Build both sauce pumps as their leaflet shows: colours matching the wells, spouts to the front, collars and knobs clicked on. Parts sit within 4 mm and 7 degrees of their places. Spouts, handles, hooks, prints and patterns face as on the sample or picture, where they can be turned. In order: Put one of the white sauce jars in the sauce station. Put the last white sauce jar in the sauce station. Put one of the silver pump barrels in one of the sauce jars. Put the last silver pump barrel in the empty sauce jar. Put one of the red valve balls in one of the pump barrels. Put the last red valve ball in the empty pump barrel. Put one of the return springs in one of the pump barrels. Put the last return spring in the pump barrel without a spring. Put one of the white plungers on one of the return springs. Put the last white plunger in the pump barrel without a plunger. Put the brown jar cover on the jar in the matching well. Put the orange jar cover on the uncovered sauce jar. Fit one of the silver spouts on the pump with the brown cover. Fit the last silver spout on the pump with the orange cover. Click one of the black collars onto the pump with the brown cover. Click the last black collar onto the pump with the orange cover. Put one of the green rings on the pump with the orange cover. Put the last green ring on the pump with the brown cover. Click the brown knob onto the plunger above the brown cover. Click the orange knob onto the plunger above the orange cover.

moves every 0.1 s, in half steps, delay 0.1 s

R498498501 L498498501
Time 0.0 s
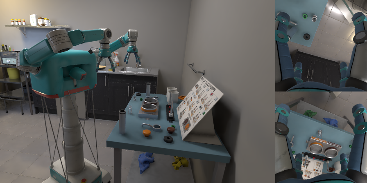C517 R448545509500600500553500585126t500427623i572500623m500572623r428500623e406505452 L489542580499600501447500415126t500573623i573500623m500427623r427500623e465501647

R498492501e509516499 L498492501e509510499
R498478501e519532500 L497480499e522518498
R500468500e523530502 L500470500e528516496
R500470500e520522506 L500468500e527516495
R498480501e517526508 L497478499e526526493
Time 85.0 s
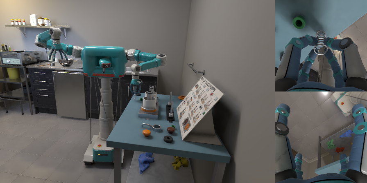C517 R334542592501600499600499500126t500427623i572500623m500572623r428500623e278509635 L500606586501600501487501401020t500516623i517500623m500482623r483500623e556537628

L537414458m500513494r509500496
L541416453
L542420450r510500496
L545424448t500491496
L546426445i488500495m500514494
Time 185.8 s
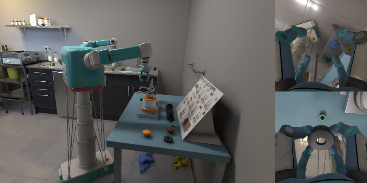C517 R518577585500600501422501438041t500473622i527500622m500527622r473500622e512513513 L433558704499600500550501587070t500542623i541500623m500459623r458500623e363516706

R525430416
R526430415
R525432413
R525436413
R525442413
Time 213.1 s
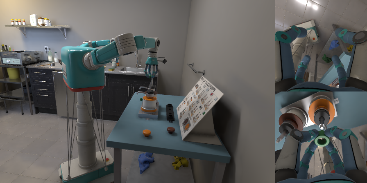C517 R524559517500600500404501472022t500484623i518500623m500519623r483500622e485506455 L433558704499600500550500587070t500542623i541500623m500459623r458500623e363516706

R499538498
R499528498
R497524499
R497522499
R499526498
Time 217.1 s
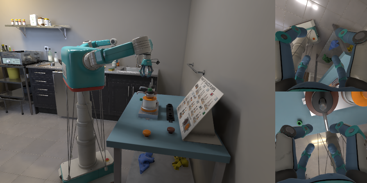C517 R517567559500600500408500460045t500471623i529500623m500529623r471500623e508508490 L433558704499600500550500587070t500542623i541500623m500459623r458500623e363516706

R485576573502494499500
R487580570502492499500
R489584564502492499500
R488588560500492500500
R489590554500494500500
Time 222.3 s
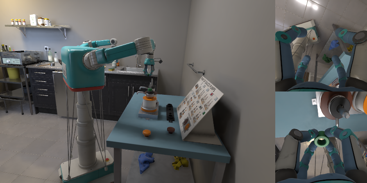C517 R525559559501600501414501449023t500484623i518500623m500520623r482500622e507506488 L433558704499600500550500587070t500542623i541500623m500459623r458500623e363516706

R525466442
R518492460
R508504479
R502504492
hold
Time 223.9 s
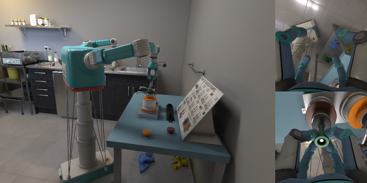C517 R530570549500600500414500449023t500484623i518500623m500520623r482500622e505510481 L433558704499600500550500587070t500542623i541500623m500459623r458500623e363516706

R499546498
R499540498
R497526499
R497510499
Rm501486494r511500495
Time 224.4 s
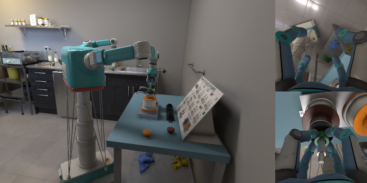C517 R530579549500600500414501449023t500484623i518500623m500520623r482500622e506513481 L433558704499600500549500587070t500542623i541500623m500459623r458500623e363516706

R499504498t500510495i486500494m501485493r513500494
Rt500511495i484500493m501483492r514500493
Rm501482491r515500492
Rt500508496i488500495m501487494r511500495
R499502498t500503499i496500499m500495499r504500499
R499500498t500499500i501500500m500501500r499500500
Rt500498500i502500500m500502500r498500500
Rt500497500i503500500m500503500r497500500
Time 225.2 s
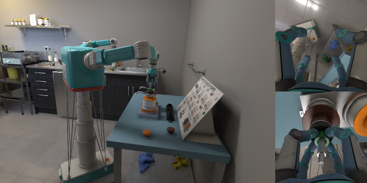C517 R530579549500600500414501449026t500482623i520500623m500521623r481500622e506513481 L433558704499600500550500587070t500542623i541500623m500459623r458500623e363516706

Rt500496500i504500500m500504500r496500500
Rt500488500i511500500m500511500r490500500
Rt500486500i512500500m500512500r492500501
Ri512500500m500512500
Rt500498500i505500500m500503500
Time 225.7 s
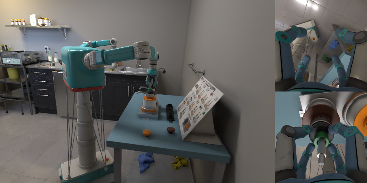C517 R530579549500600500414500449050t500469623i531500623m500532623r472500623e506513481 L433558704499600500550500587070t500542623i541500623m500459623r458500623e363516706

Ri499500500m500498500r499500500
R497484499t500495500i505500500m500504500r491500500
R497460499
R500432496t500494500
R501410487
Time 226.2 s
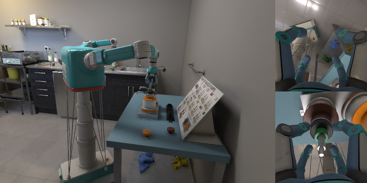C517 R530571549500600500414500449060t500464623i536500623m500536623r464500623e505511481 L433558704499600500550500587070t500542623i541500623m500459623r458500623e363516706

R505406471
R511420453
R517444433
R521470413
R522498403
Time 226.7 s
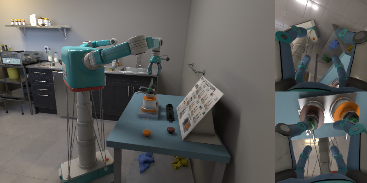C517 R534554532500600500414500449061t500463623i537500623m500537623r463500623e498506470 L433558704499600500550500587070t500542623i541500623m500459623r458500623e363516706

R521518402
R522532403
R523540405
R520546409
R519550410
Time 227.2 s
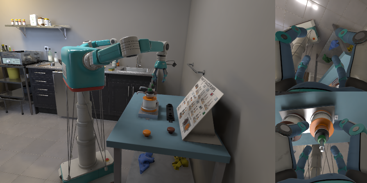C517 R540563508500600500414500449061t500463623i537500623m500537623r463500623e488509457 L433558704499600500550500587070t500542623i541500623m500459623r458500623e363516706

R518554413
R519558417
R520558419
R520560419
R518564420
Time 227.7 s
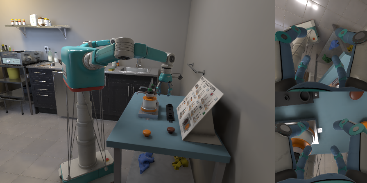C517 R546582483500600500414500449061t500463623i537500623m500537623r463500623e483511451 L433558704499600500550500587070t500542623i541500623m500459623r458500623e363516706

R516566421
R517566423
R517568425e514512508
R516572428
R518572434
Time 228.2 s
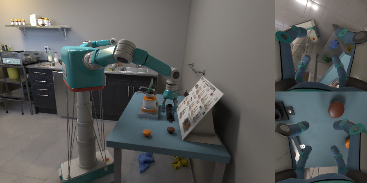C517 R551599465500600500414500449061t500463623i537500623m500537623r463500623e486515452 L433558704499600500550500587070t500542623i541500623m500459623r458500623e363516706

R512566445
R507550462499500498500
R502532480
R500512493
hold
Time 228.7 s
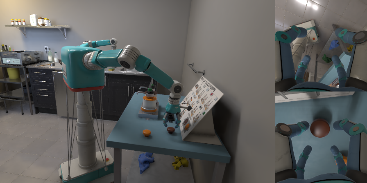C517 R553612456500600500414500449061t500463623i537500623m500537623r463500623e490521454 L433558704499600500549500587070t500542623i541500623m500459623r458500623e363516706

hold
hold
R499516503
R500536504
R501540502
R500530500
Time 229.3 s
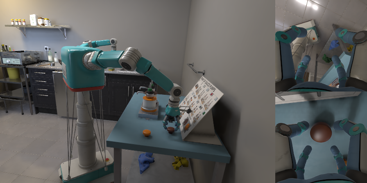C517 R553618456500600500414500449061t500463623i537500623m500537623r463500623e492525456 L433558704499600500550500587070t500542623i541500623m500459623r458500623e363516706

R498516501
hold
R499498498
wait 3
Rt500505500i495500500m500495500r505500500
hold
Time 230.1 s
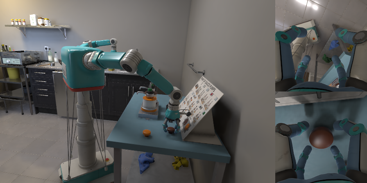C517 R553620456500600500414500449057t500465623i536500623m500536623r465500623e493526456 L433558704499600500550500587070t500542623i541500623m500459623r458500623e363516706

Rt500505500m500495500r505500500
Rt500505500i495500500m500495500r505500500
Rt500505500i495500500m500495500r505500500
Rt500505500m500495500r505500500
Rt500505500i495500500m500495500r506500500
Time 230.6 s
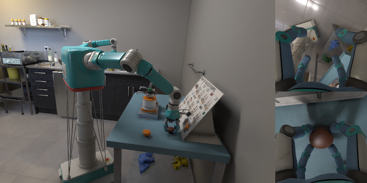C517 R553620456500600500414500449044t500472623i529500623m500529623r471500623e493526456 L433558704499600500550500587070t500542623i541500623m500459623r458500623e363516706

Rt500505500i495500500m500495500r506500500
Rt500500499m500499500r506500500
Rt500508497i489500496m500488496r512500495
Rt500524487i467500481m500466481r533500480
Rt500536475i454500462m500454461r546500460
R498484501t500537472i452500456m500452456r547500455
